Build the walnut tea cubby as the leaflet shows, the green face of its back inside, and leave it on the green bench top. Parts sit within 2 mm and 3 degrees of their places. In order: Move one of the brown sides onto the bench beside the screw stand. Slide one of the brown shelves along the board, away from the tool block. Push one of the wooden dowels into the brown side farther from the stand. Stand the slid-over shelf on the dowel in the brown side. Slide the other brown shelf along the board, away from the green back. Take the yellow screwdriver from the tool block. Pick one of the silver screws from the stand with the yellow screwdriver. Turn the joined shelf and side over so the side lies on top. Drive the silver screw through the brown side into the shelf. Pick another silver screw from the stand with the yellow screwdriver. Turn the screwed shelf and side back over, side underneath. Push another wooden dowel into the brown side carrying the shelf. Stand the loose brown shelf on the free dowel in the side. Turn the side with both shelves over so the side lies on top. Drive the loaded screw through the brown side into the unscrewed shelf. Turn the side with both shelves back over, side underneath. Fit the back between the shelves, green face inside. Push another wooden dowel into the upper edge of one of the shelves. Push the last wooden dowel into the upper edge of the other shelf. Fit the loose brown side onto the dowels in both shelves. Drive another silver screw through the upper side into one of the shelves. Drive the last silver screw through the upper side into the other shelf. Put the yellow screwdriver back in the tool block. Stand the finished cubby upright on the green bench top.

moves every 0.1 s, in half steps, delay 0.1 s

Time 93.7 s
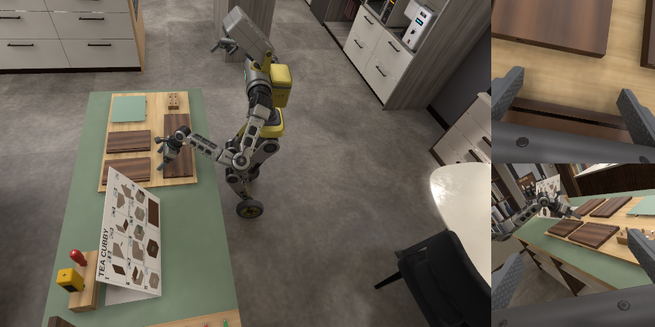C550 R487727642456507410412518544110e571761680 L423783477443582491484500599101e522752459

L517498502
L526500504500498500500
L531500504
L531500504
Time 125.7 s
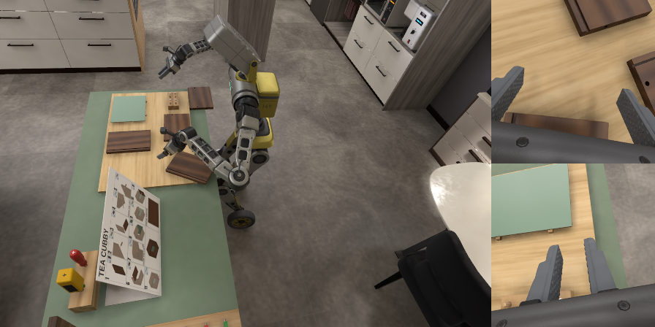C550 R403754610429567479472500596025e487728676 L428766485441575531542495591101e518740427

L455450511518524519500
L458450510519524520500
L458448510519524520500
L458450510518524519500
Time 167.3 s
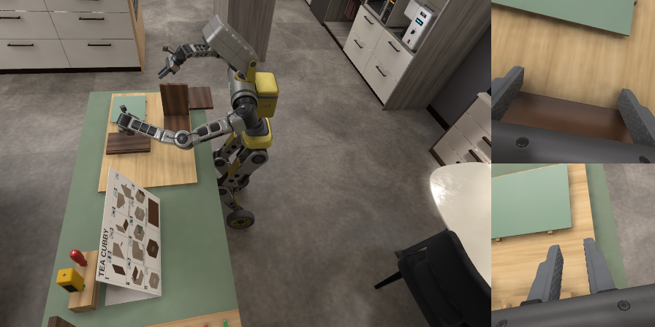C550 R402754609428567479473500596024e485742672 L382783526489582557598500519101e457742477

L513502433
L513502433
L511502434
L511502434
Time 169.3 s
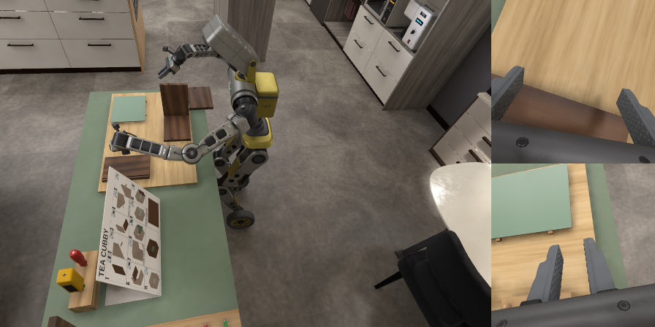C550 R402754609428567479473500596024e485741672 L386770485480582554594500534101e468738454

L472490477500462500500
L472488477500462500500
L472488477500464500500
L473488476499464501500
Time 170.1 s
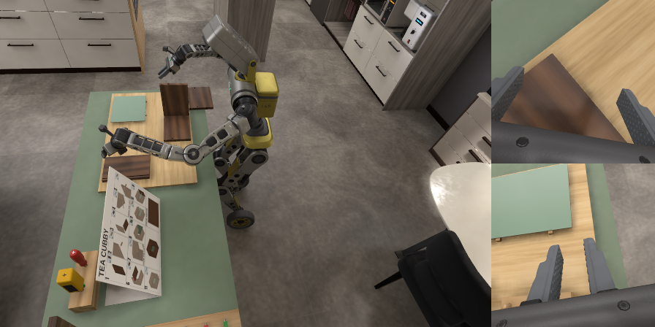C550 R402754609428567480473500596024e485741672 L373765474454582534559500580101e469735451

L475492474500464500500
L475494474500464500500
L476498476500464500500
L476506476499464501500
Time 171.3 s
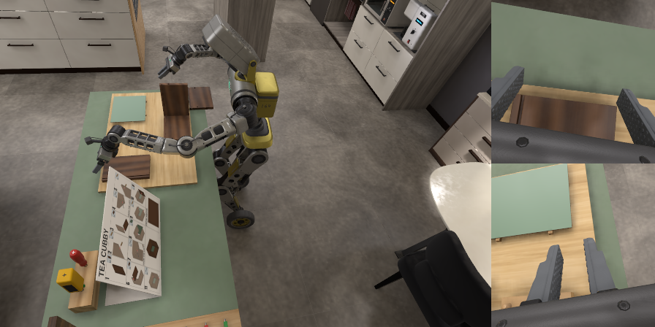C550 R402754609428567480473500596024e485741672 L359771459443582492486500599101e462733460

L499502499
L500500497500500500500
hold
hold
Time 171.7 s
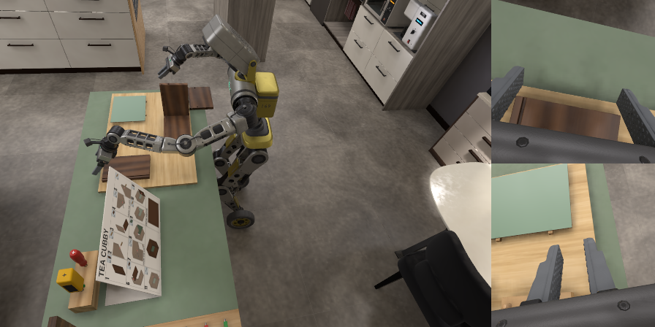C550 R402754609428567480473500596024e485741672 L358772457443582489481500598101e461733461

L499526504
L497550506
L499556504
L500544503
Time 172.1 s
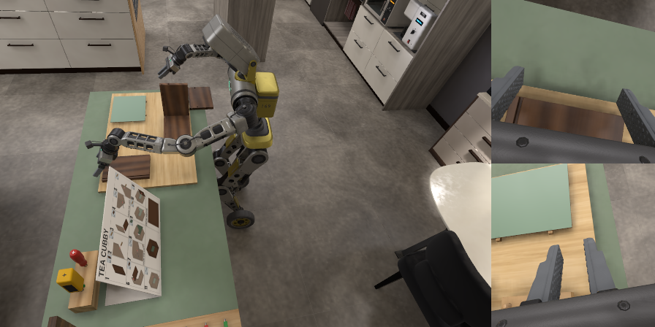C550 R402754609428567480473500596024e485742672 L358777458443582489481500598101e461735462

L504526501
L511510502
L522500506
L535498513501502499500
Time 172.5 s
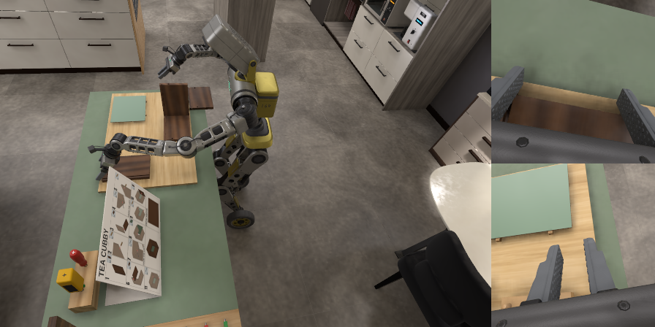C550 R402754609428567479473500596024e485741672 L359783459443582489481500598101e463739461

L550500519e539528457
L562502524e549530452
L570506524
L572508522
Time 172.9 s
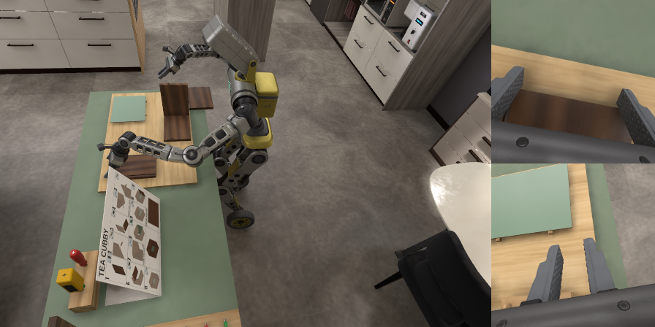C550 R402754609428567479473500596024e485742672 L368782462443581490482500598101e470743453

L570506521
L570506521
L572506519
L573504518
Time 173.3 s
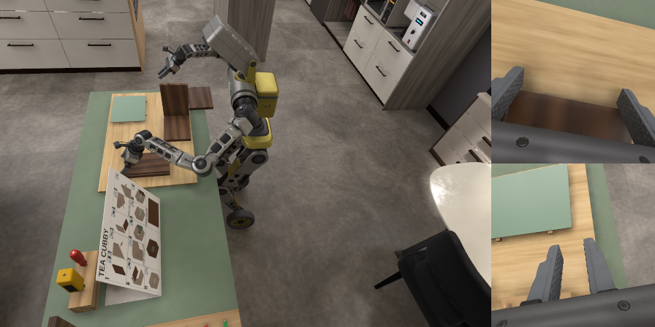C550 R402754609428567479473500596024e485742672 L385783468443581490482500598101e483746442

L573506518
L572506519
L570506524500506497500
L568506529500512497500
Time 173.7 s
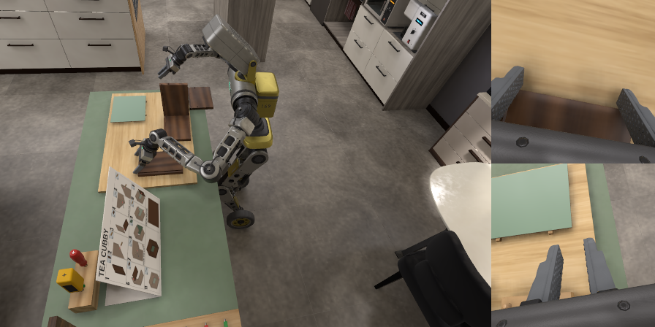C550 R402754609428567479473500596024e485742672 L399782471443581489482500598101e490746438

L565504535501516499500
L565506538501520499500
L568508538500524497500
L565506535500526497500
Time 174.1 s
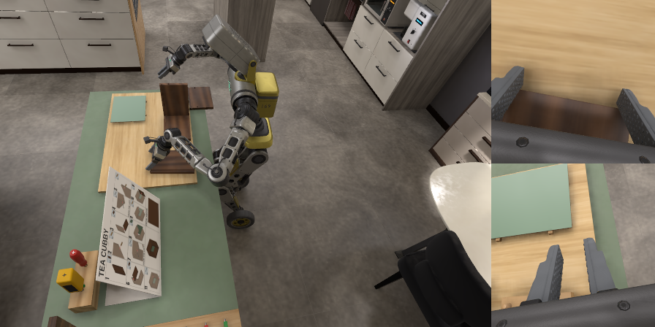C550 R402754609428567479473500596024e485742672 L413783478442581496493500600101e499744433

L562504533500524497500
L558502526501520499500
L548502519501516499500
L537504512500512497500
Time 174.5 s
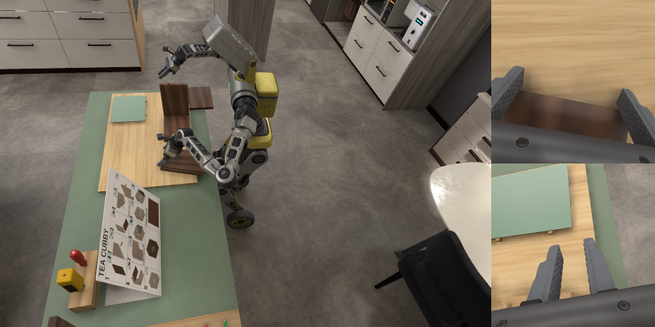C550 R402754609428567479473500596024e485742672 L426783485442581506510500599101e507741429

L519502506
hold
hold
hold
L506502500
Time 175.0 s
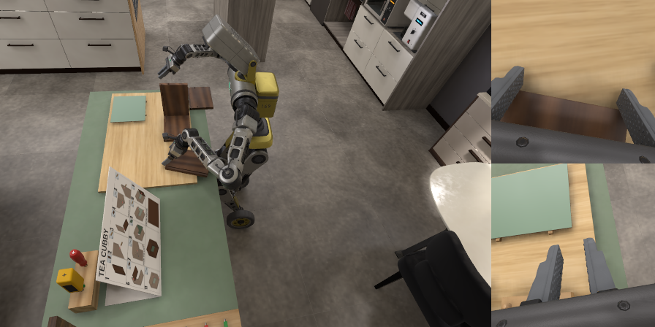C550 R402754609428567480473500596024e485742672 L431783487443582509515500599100e510739428

L510502498
hold
L501502499
hold
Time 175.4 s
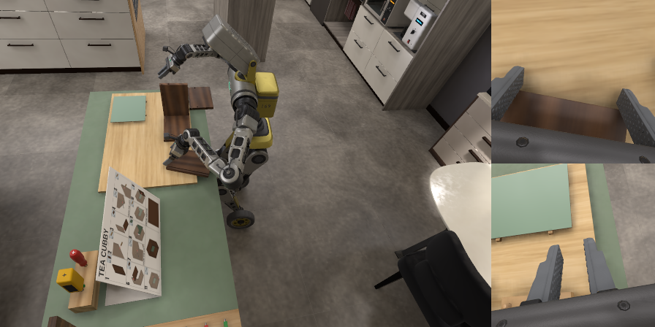C550 R402754609428567479473500596024e485742672 L433783487443582509516500599101e511738427

hold
L499480499
L496452499
L491422492
L489408482e495460490
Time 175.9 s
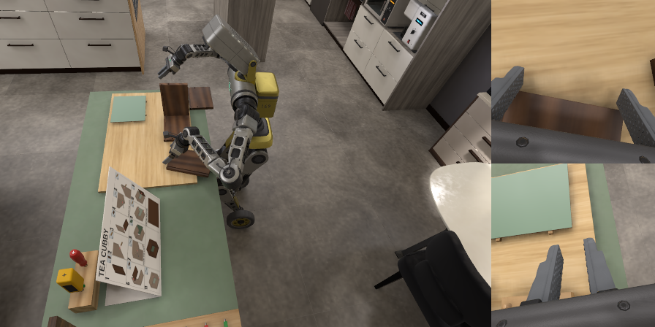C550 R402754609428567480473500596024e485742672 L433778487444582509515500599101e510737427

L492404471
L491406462500498503494
L492410452499494504500
L493414445498486509492
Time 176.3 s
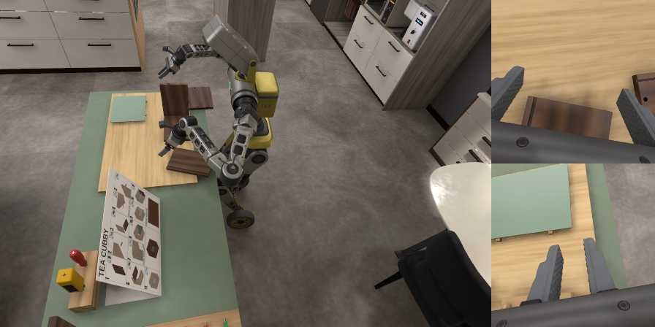C550 R402754609428567479473500596024e485741672 L431758481443582509515500599099e511728425

L494426441498478514500
L496442439498474517495
L499456442497472519500
L500464443495470520495
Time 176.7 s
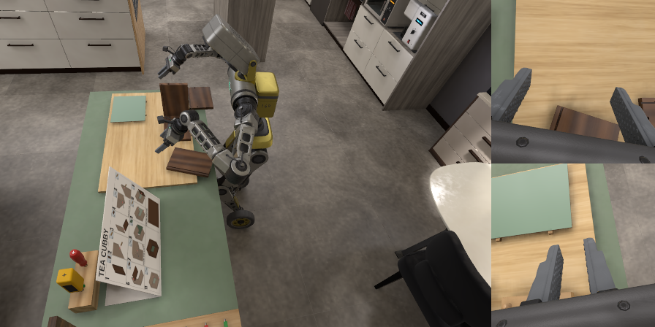C550 R402754609428567479473500596024e485741672 L430742468435576498500502600086e517721423

L500468446495470520500
L500470446497470519494
L502470445497470519500
L503470446497470519495
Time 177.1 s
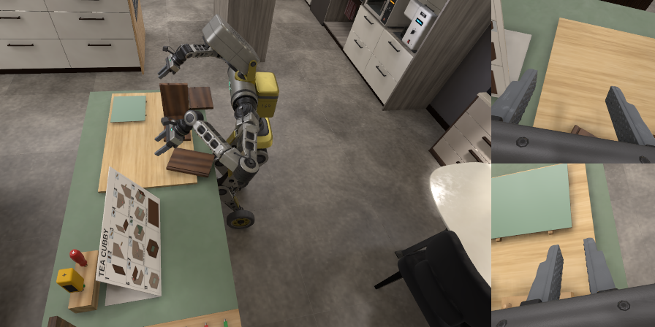C550 R402754609428567479473500596024e485741672 L430734456427566481478504597075e524717423

L503470446497470519500
L503470446495470517496
L502474456496476516500
L503482467498482511500
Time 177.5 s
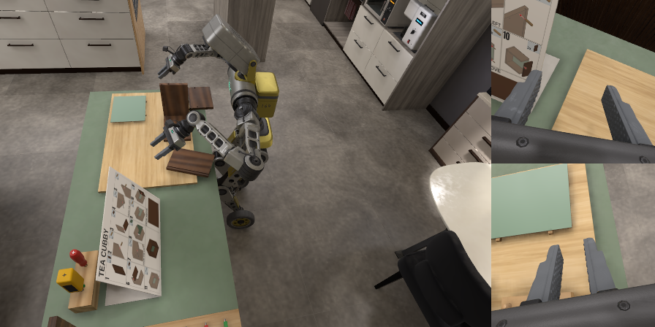C550 R402754609428567480473500596024e485741672 L431728445425555462456502590066e528714423

L502490483497490506500
hold
hold
L500500500
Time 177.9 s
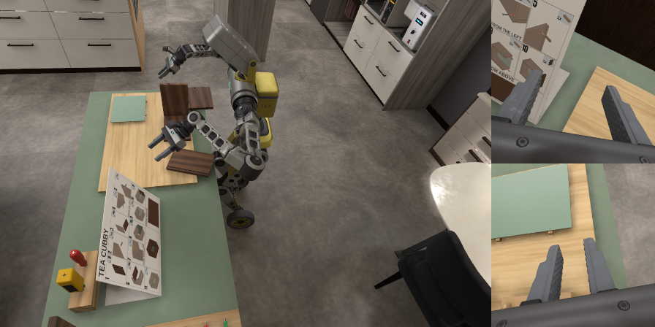C550 R402754609428567480473500596024e485741672 L431725440426550455449500586066e528714423

R500498500
R500490500e500492500 L500490500e500492500
R500474500e500474500 L500474500e500476500
R500458500e500460500 L500458500e500462500
R500450500e497456500 L500452500e497458500
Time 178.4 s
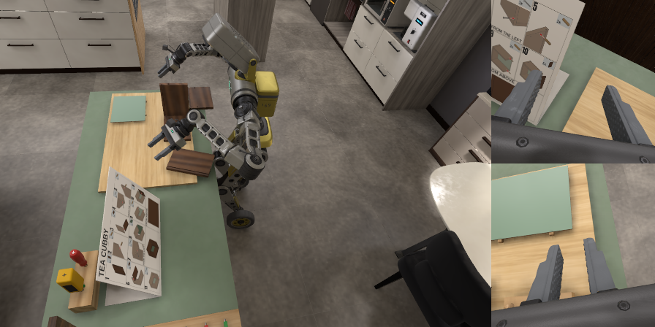C550 R402751609428567479473500596024e485739672 L431722440426550455449500586066e528712423

R500450500e496456499 L500450500e497460500
R500456500e499458499 L500456500e497460500
R500468500e503462500 L500468500e503458500
R500486500e504474501 L499486501e506468500
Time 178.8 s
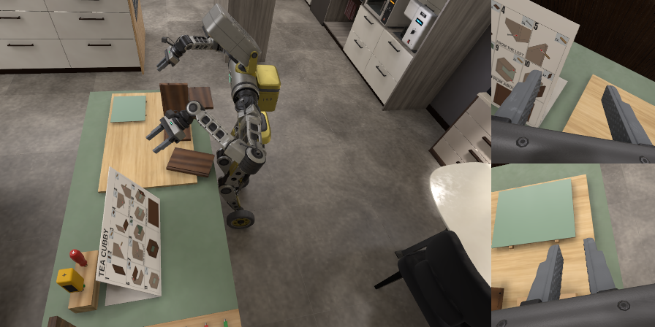C550 R402740609428567480473500596024e485729672 L431712440426550455449501586066e528703423

R500498500
hold
hold
hold
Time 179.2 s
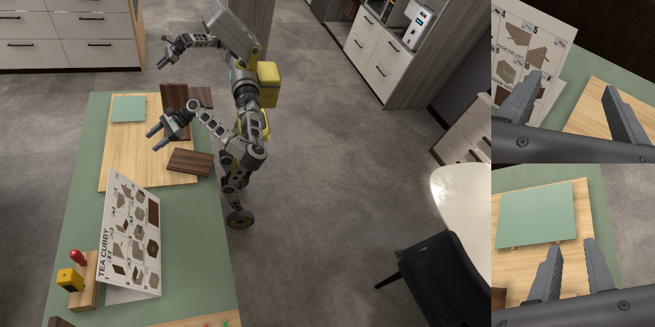C550 R402738609428567479473500596024e485726672 L431710440426550455449501586066e528699423

hold
B499500497
B499500491
B498500483
B498500476
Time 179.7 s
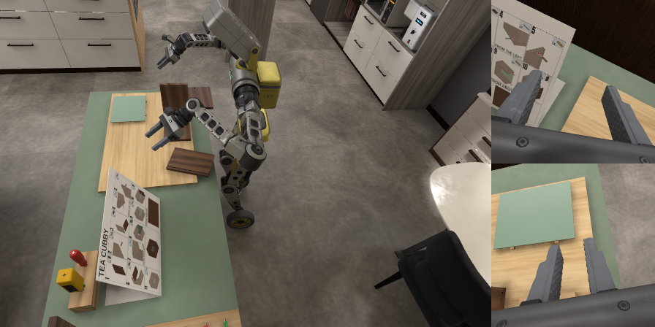C550 R403738611428567480474500596024e487726673 L430710441425550456450501586066e527699423

B497500469
R501500501 B497500463
B496500457
L499498501 B496500450
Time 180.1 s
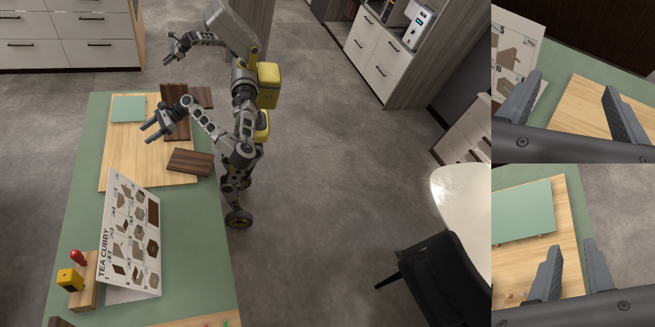C550 R411738624426567488484500599024e504726678 L420710453421550464459501591066e512699424

B495500444
B495501439
R501500501 B494501435
B494500431
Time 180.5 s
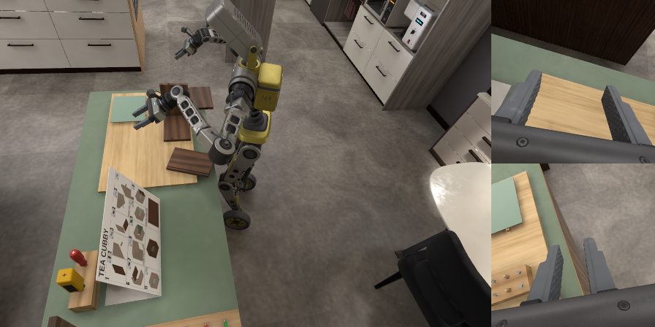C550 R428738644425567501501500600024e529726681 L406710474416550478475501597066e491699430

L500500503 B494500427
B494501423
B493501420
B493500418
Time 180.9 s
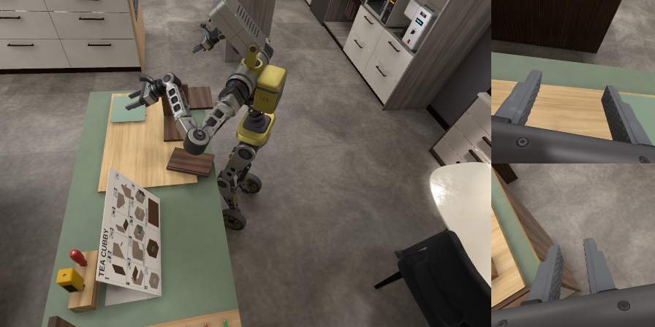C550 R450738663427567515521500598024e553726679 L395710500414550495495501600066e472700439

R501500501 B493500417
B493501416
B493501416
B493500417
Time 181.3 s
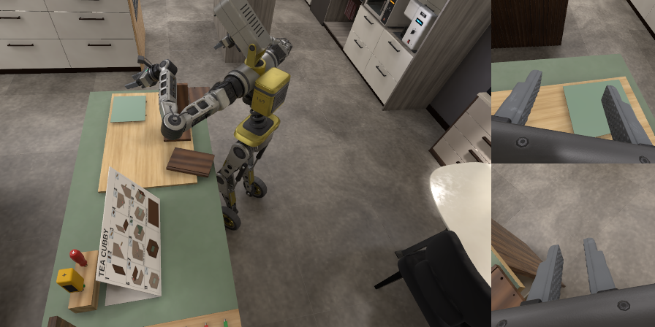C550 R487738681434567535548500588024e595726666 L389710540416550520523501597066e443700463

B493500418
B493501419
B493501421
B493500424
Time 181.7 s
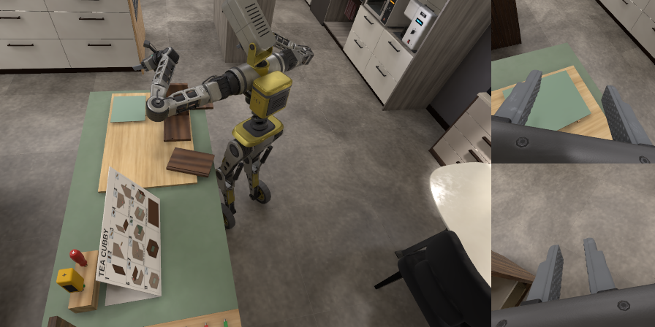C550 R523738688445567550568500573024e624726647 L393710576423550540546501589066e426700487

B494500428
B494500431
B494501436
B495501441
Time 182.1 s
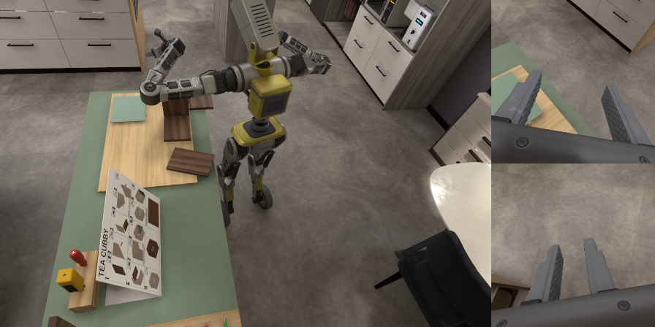C550 R551738687456567560581500559024e640726630 L403710602432550554563501578066e419700505

L499500499 B496500447
R499500501 B496500452
R499500501 B496500458
L500500497 B497500465
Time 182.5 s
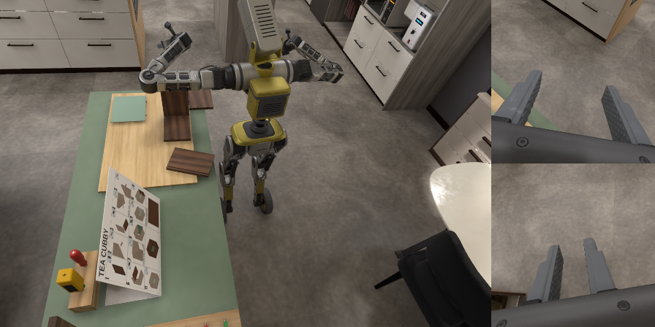C550 R575738682466567567589500545024e653726611 L414710622442550564575501567066e415699524

B498500472
R499500501 B498500478
B499500485
R497500500 L497500497 B499500493
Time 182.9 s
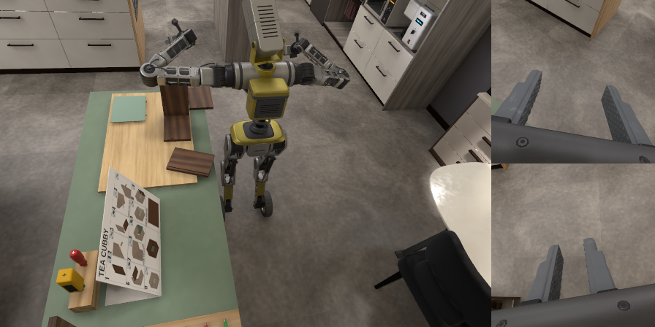C550 R587738678473567569593500537024e658726601 L422710633448550569580501559066e414699534

L499500499
hold
hold
hold
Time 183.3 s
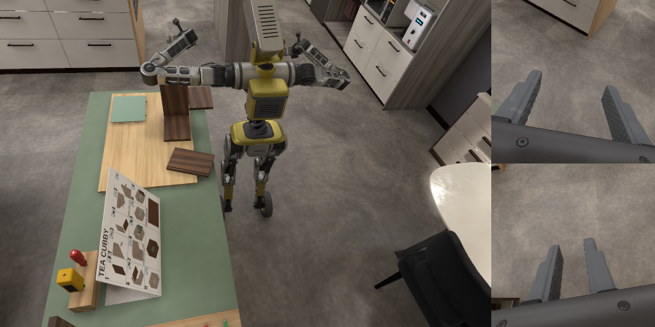C550 R589738677473567570594500535024e659726599 L423710633449550570581501558066e414699535

B499500500
B494500500
B485500500
B475500501
B465500501
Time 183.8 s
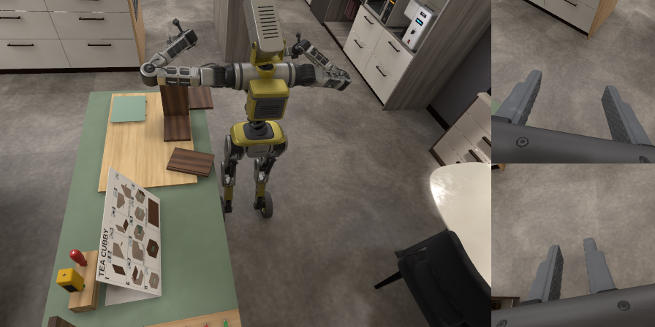C550 R589738675474567570594500535024e659726597 L423710631449550570581501558066e414699533

B456500501
B449500502
B443500502
B438500502
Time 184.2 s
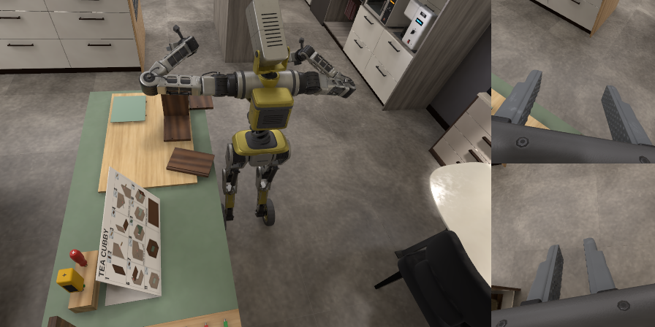C550 R593738654473567569593500536024e663726573 L427710609449550570581501559066e419699508

B434500502
B432500502
B432500502
B434500502
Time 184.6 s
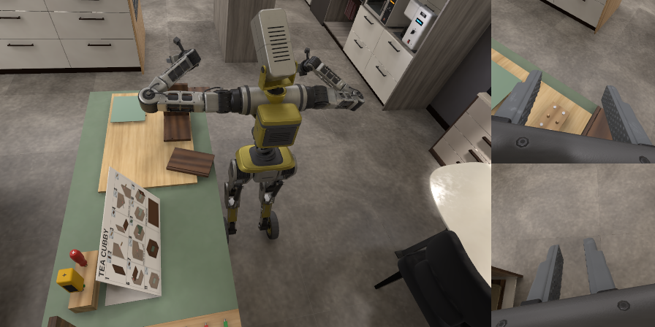C550 R598738625473567569593500536024e669726545 L432710580448550570581501559066e425699478

B436499502
B440499502
B446500502
B453500502
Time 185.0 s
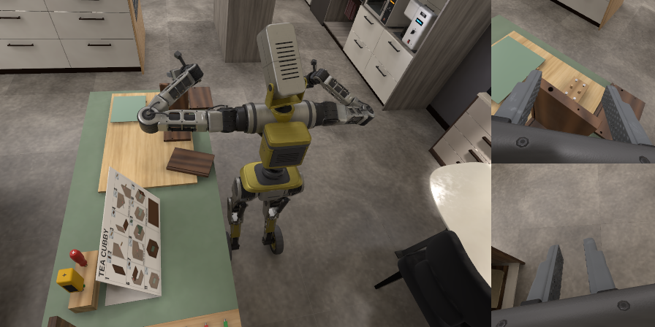C550 R602738602472567569593500537024e673726525 L437710555448550569580501560066e429699457

B461500501
B469500501
B479500500
B489500500
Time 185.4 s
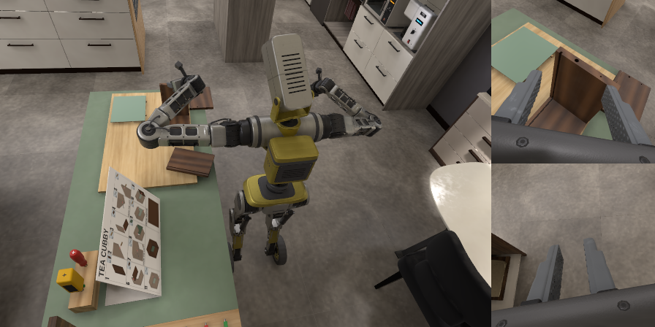C550 R605738584472566569593500537024e677726508 L440710537448550569580500560066e433699439

B497500504
B500500514
B501500529
R497500500 L498500496 B500500544
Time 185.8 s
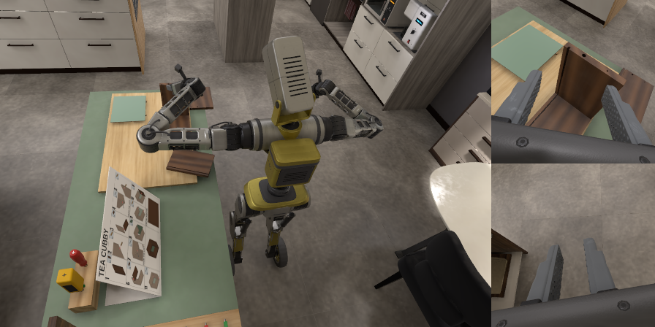C550 R602738583470567568592500540024e674726511 L438710532446550568578501562066e434699431

B500500556
R497500500 B499500564
B499500570
L499500499 B500500572
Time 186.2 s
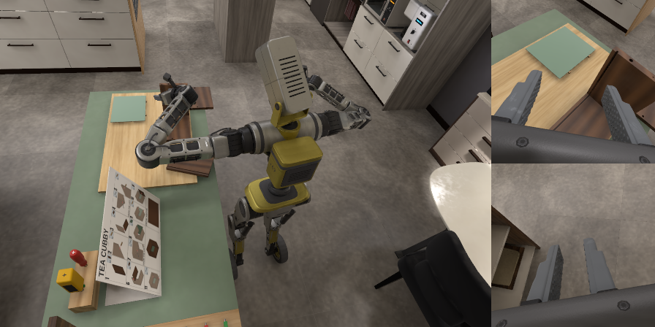C550 R581738587460567563585500553024e665727525 L427710512436550559568501573066e438698413

B500500570
B500500565
B500500556
B500500545
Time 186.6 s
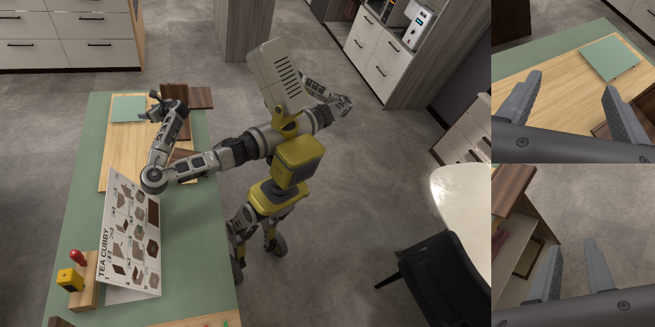C550 R551738588448567553572500570024e646727544 L417710481426550544551501586066e448698387

L500500503 B500500531
R503500500 B500500516
R504500501 L502500504
hold
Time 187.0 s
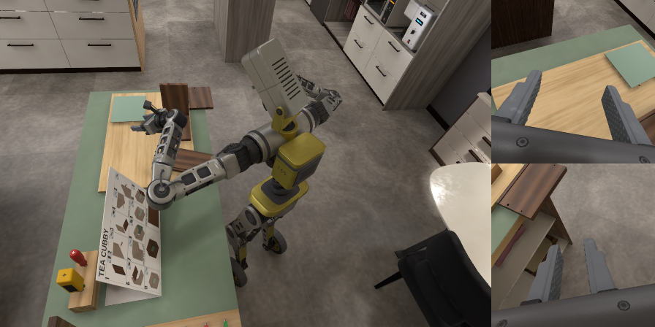C550 R537738585443567548564500577024e636727552 L414710466421550537542500591066e455698376

hold
hold
L498500496
R500500500 L488498478500494500500
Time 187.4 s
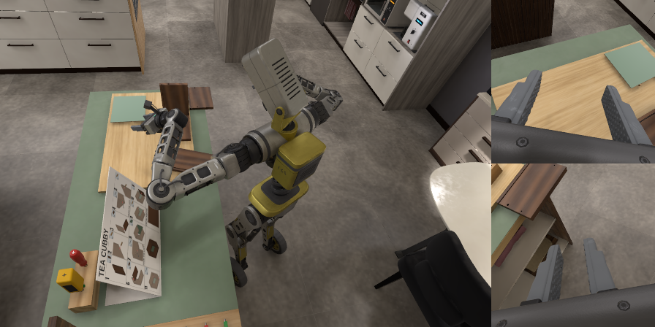C550 R538738586443567548564500577024e637726552 L414710467421550537542501591066e454699377

L477498454500488500500
L464496429500484500500
L455494410500480500500
L452494402500476500500
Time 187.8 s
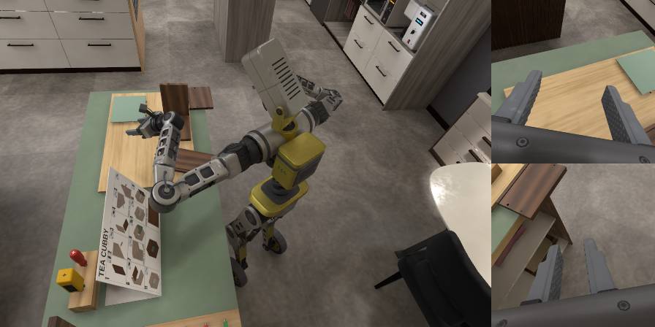C550 R538738586443567548564500577024e637726552 L409709458419550530535501594066e460692370

L452492402500476500500
L452494402500478500500
L452494402500478500500
L452494402500476500500
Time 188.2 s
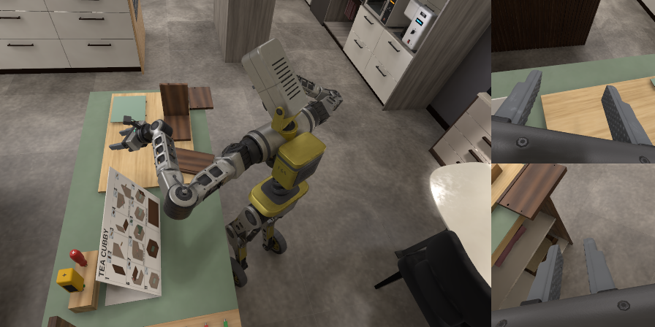C550 R538738586443567548564500577024e637726552 L399708436415550516519500598066e474683361

L453494403500476500500
L454494402500474500500
L456494400500472500500
L460496398500470500500
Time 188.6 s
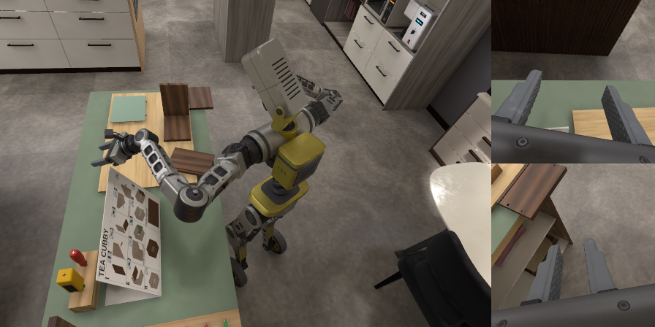C550 R538738586443567548564500577024e637726552 L389707415413550501501500600066e481679358

L466498398500468500500
L474500403501464499500
L480500409501464499500
L486502417499464499500
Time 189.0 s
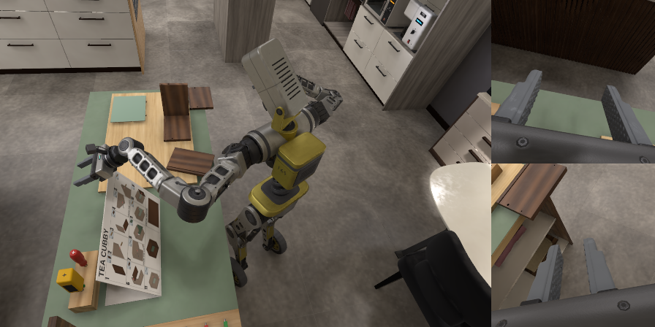C550 R538738586443567548564500577024e637726552 L381706393416550480477499597066e483678358

L492502422499464499500
L497504429501464499500
L501504433501464499500
L506506437500464500500
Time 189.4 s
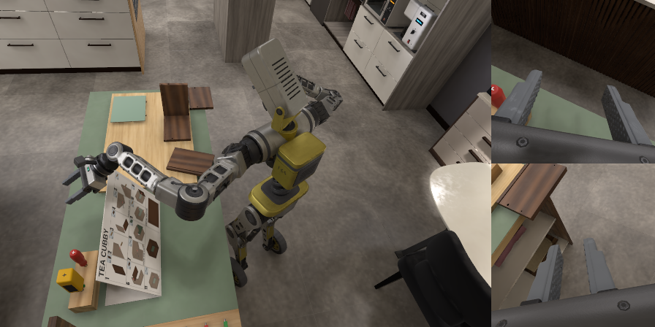C550 R538738586443567548564500577024e637726552 L379707376425552459452499588066e481678359

L509506440500464500500
L509506443501464499500
L510504444501464499500
L510506444501464499500
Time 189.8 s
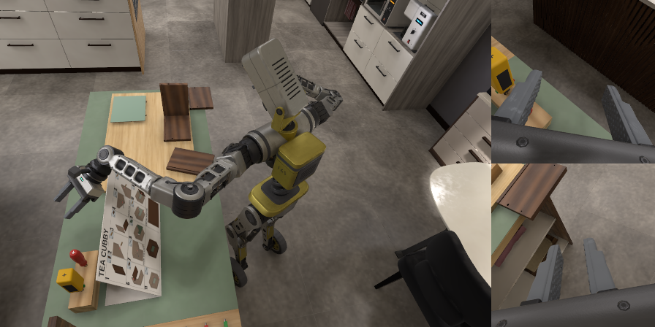C550 R538738586443567548564500577024e637726552 L381708362439552441430499571066e478678360

L510506444501464499500
L512506443501464499500
L512508446501464499500e474518511
L512514449501464499500
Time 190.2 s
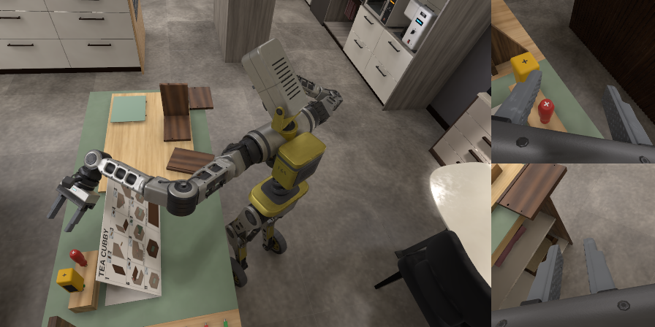C550 R538738586443567548564500577024e637726552 L383709350458554427413499550066e473679363

L510524450501464499500
L512536454501464499500
L511548458503464500500
L510558460504466498500
